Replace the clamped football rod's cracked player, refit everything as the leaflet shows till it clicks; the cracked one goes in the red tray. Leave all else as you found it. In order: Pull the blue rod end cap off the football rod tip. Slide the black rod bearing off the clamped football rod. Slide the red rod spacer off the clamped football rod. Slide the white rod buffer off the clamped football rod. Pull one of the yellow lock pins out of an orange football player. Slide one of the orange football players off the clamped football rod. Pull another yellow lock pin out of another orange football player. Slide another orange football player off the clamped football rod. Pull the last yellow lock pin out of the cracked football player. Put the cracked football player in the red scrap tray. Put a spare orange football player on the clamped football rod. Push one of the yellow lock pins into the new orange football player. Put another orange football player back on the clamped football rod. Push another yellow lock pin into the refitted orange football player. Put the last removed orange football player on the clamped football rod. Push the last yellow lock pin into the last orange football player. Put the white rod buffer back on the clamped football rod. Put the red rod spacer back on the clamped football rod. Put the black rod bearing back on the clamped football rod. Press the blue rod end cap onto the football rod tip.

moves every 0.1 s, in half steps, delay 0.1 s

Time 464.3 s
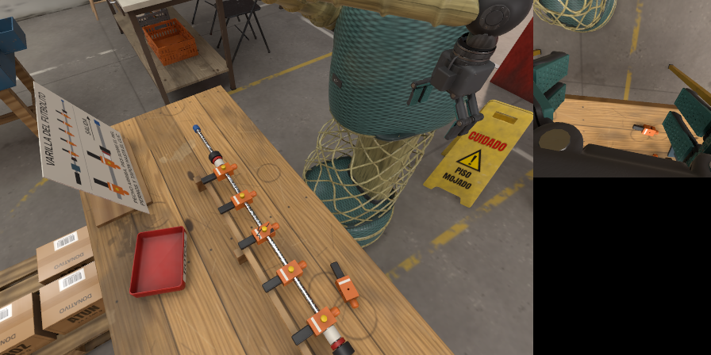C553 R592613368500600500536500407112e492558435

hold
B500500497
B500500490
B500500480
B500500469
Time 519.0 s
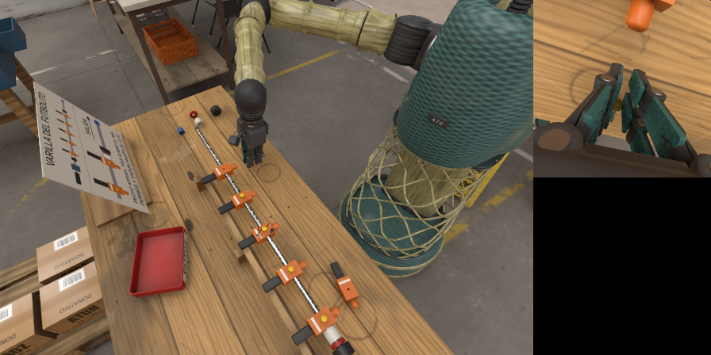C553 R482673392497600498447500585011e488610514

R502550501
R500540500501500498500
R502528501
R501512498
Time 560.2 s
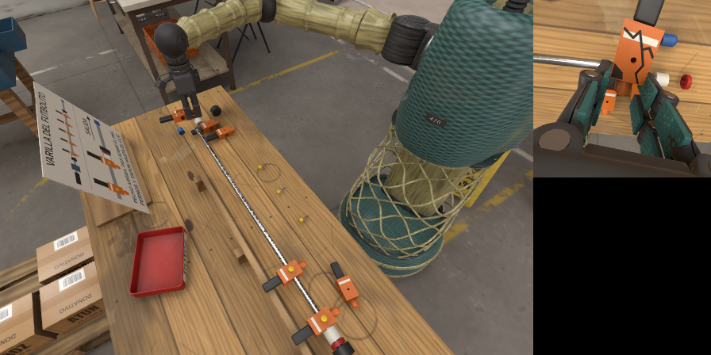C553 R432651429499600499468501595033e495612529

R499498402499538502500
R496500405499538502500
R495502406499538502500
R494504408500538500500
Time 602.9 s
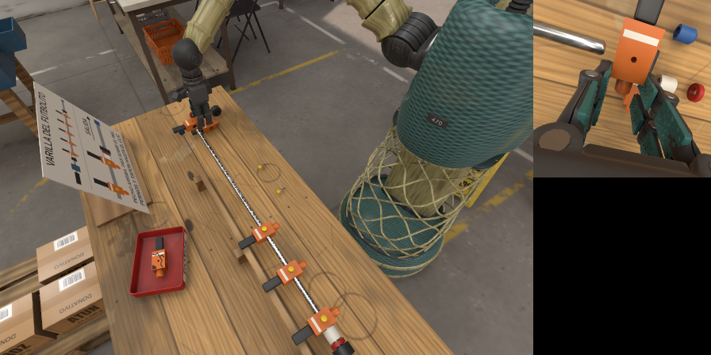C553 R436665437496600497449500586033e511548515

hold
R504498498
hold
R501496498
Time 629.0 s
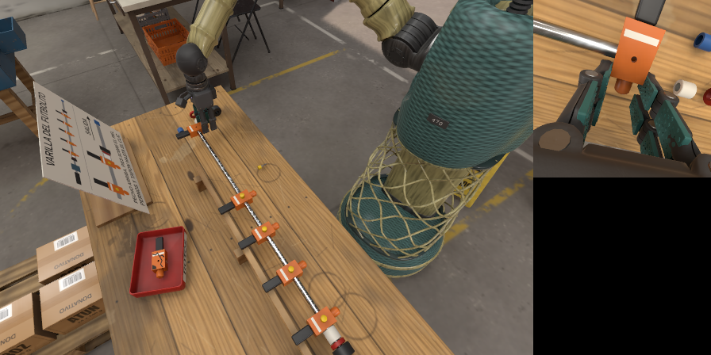C553 R441664430496600498448500585033e512540503

hold
R507498490
R515498476
R527500458
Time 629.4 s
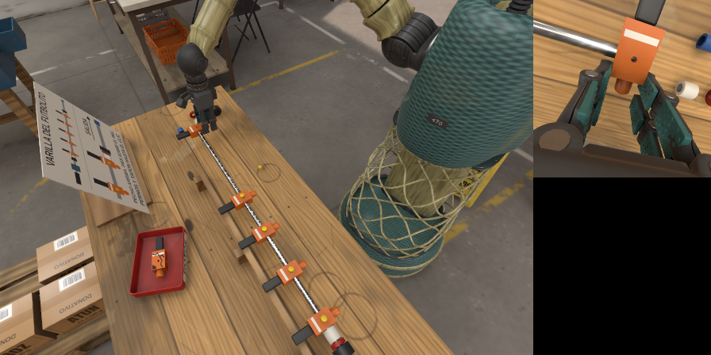C553 R442664428496600498448500585033e512540503

R537500440e500480453
R544498428
R547498423
R547498423
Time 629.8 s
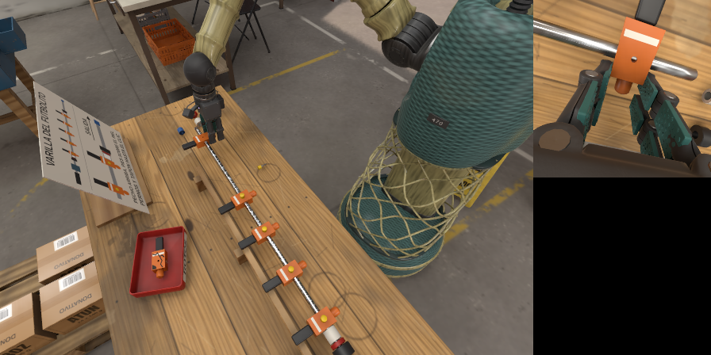C553 R451664413496600498448499585033e512535490

R549500424
R549500424e506484439
R546500425e506484435
R544500431
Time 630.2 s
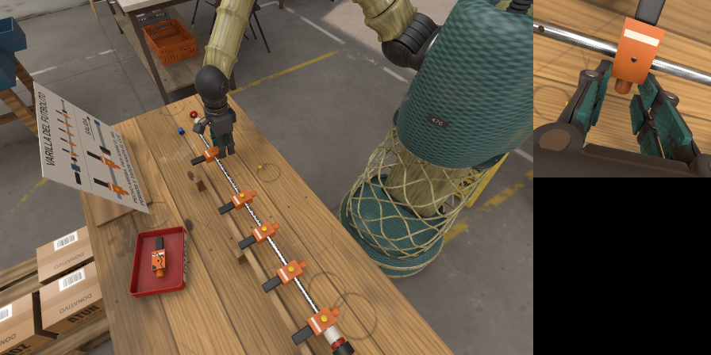C553 R460664398496600498448500585033e513532480

R537498440500500497500
R530498453502500494500
R523498462504500491500
R519498472
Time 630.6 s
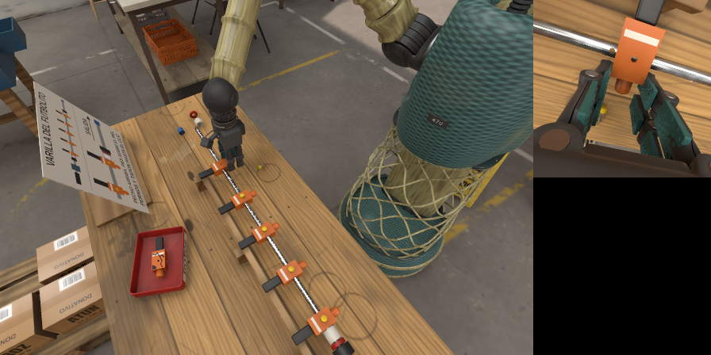C553 R468664385499600500448500586033e513531467

R513500482
R506500492
R501500498501500498517
hold
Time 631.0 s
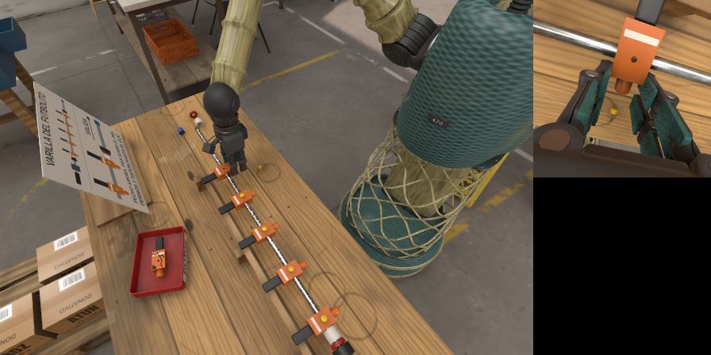C553 R469664382500600500448500585034e513532465

hold
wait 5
R502500501
hold
hold
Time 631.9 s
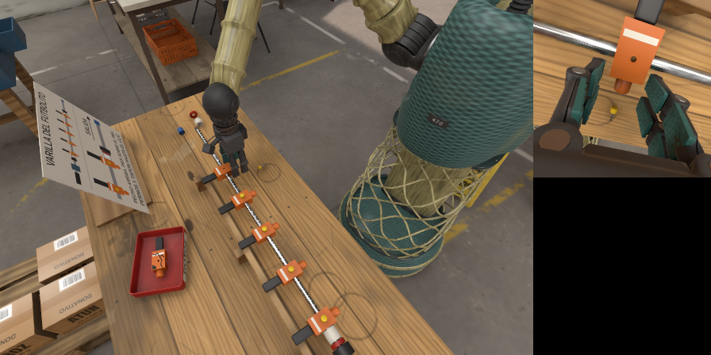C553 R469664383501600501448500585050e513532465

hold
R502484501
R505468504500500500492
R519456514
R535456526499500502500e534466535
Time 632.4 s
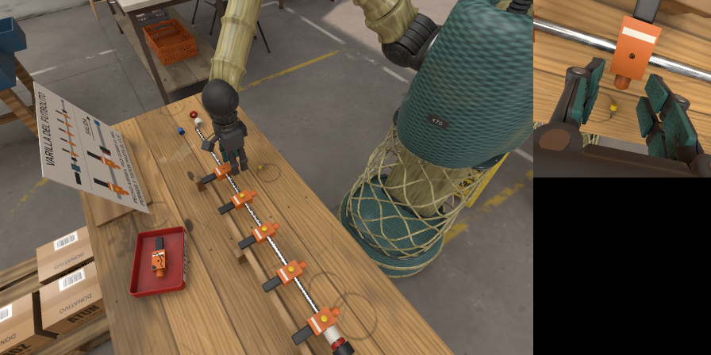C553 R470660383501600500448500585042e515529469

R548478539e536466535
R555508544
R540546533
R521568516
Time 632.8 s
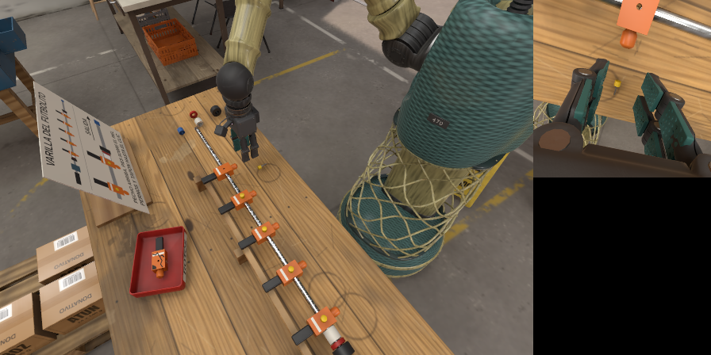C553 R480658391500600499448500585042e520524475

R506562505
R502540501
R503518500
hold
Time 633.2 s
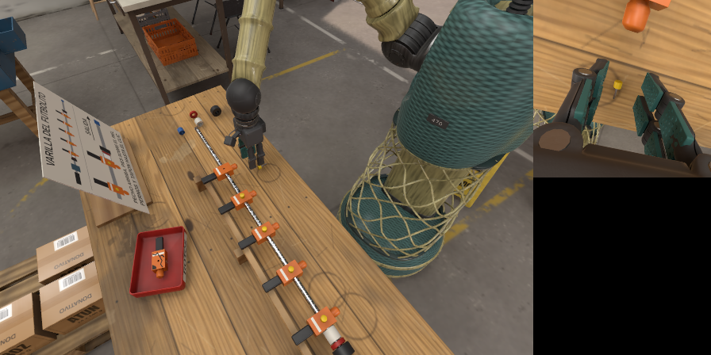C553 R482670393500600500448500585042e517528471

R501500498
hold
R500502500500500500487
R500512500
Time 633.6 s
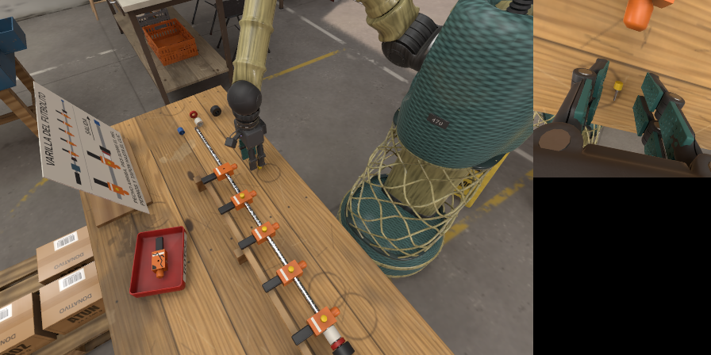C553 R482670393500600500448500585042e517528471

R500526497
R500544497500498500500
R498554499e484520465
R500546500e487516468
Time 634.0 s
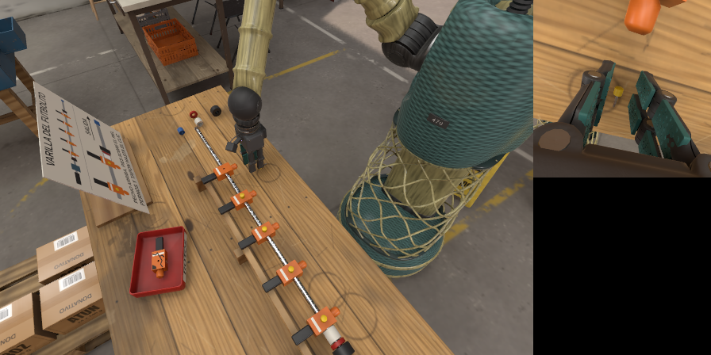C553 R482677392500600500447500585029e513531465

R503530500e490510483
R502514501
hold
hold
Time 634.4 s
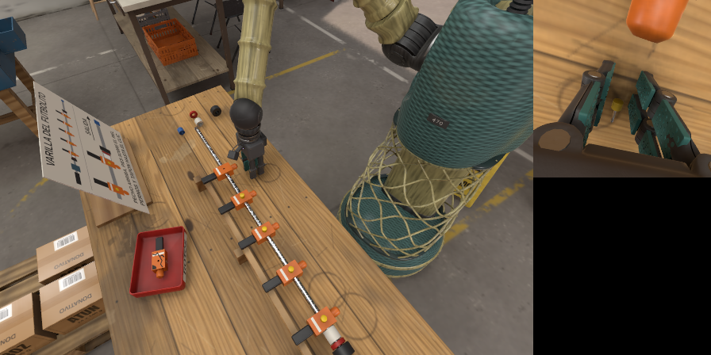C553 R482682392500600500447500585029e512532463

R502506501500500500490
R502506501500500500490
R502506501501500498490
R498504499501500498482
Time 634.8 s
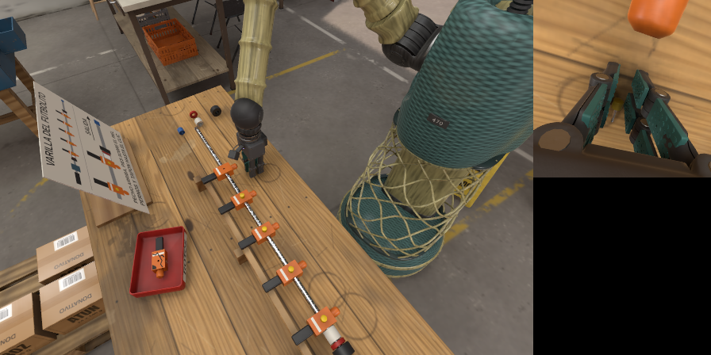C553 R482682392500600500447500585018e512532463

hold
R500504500500500500500
hold
hold
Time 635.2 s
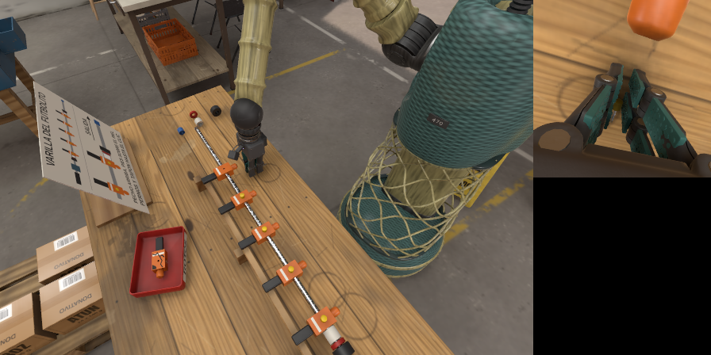C553 R482682392500600500447500585011e512532463

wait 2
Re491510508
Re480522530
Re471534546
Re470538550
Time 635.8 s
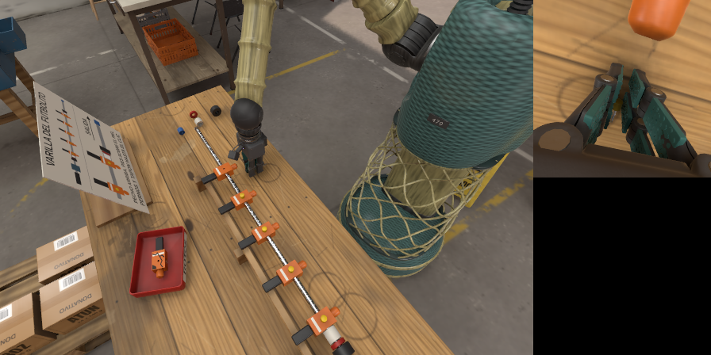C553 R482682392499600500447500585011e509536469

Re469542552
Re469546552
R500502500e469548552
Re470552550
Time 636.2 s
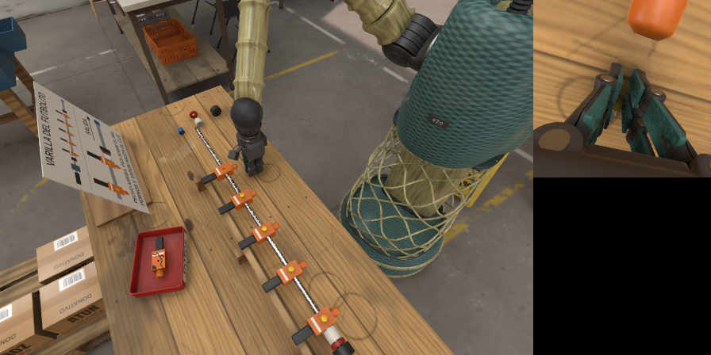C553 R482683392500600500447500585011e503545480

Re471554548
Re472556547
Re475556544
R498502499e476558542
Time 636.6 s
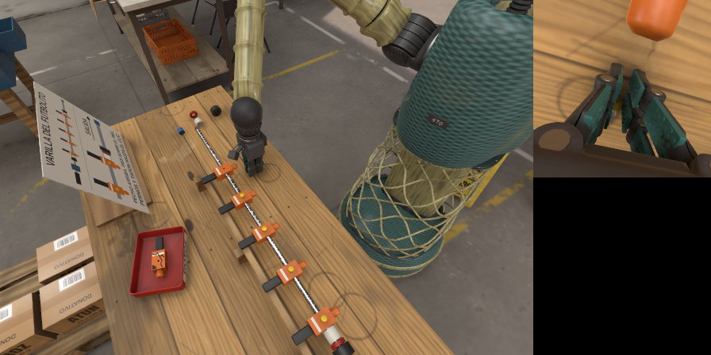C553 R482683392500600500447500585011e498556490

R498502499500500500500e477560540
R500496500e482550534
R500484500e494524525
R501466498499500502500
